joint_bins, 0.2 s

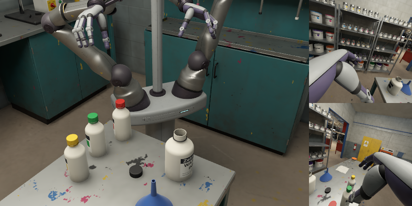R joints -54 -34 128 -76 87 99, 296 -349 361, 55 -1 -83, 61 -68 42, 91, tips 17 -2 137, 27 104 138, 5 106 138, -17 105 134. L joints -79 -6 109 111 -88 -42, 272 42 335, 64 -43 -64, -67 -73 -17, 106, tips 17 12 136, 28 -115 137, 6 -116 138, -18 -116 134. Camera 1263 -525 725, -79 31 -53, 37 93 -1

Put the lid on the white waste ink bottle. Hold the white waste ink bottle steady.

154 150 112 141 117 107 174 128 135 128 127 123 129 128 121 128 129 121 128 142 144 137 105 140 148 255 128 128 128 128 128 128 128 128 128 128 128 128
